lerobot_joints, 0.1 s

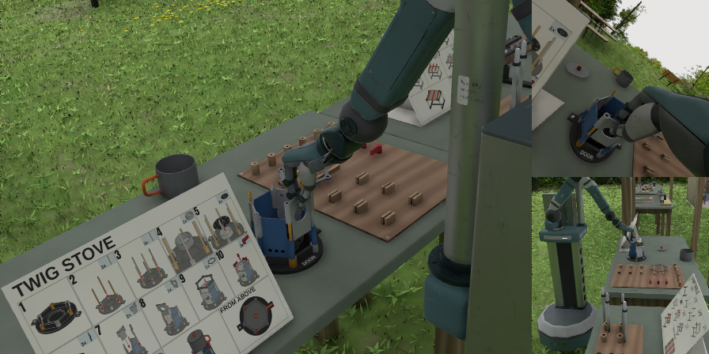R joints -93 30 118 -12 8, 15 562 135, -9 12 -99, 7 99 12, 0, tips 15 40 124, 21 52 126, 4 53 124. Torso joints 655. Base. Camera -641 -170 737, 55 68 -49, 74 -66 -10
{"j1.pos": -92.6, "j2.pos": 30.3, "j3.pos": 117.7, "j4.pos": -12.0, "j5.pos": 8.1, "grip.pos": 0, "thumb_x.pos": 15.1, "thumb_y.pos": 39.9, "thumb_z.pos": 124.2, "index_x.pos": 21.1, "index_y.pos": 51.5, "index_z.pos": 125.8, "middle_x.pos": 3.5, "middle_y.pos": 53.4, "middle_z.pos": 124.2, "t1.pos": 654.9, "forward.pos": 0.0, "left.pos": 0.0, "turn_left.pos": 0.0}

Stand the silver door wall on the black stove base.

{"j1.pos": -92.6, "j2.pos": 30.8, "j3.pos": 117.8, "j4.pos": -12.8, "j5.pos": 8.0, "grip.pos": 0, "thumb_x.pos": 16.6, "thumb_y.pos": 50.9, "thumb_z.pos": 120.4, "index_x.pos": 20.4, "index_y.pos": 44.0, "index_z.pos": 123.0, "middle_x.pos": 4.0, "middle_y.pos": 49.9, "middle_z.pos": 123.1, "t1.pos": 654.9, "forward.pos": 0.0, "left.pos": 0.0, "turn_left.pos": 0.0}
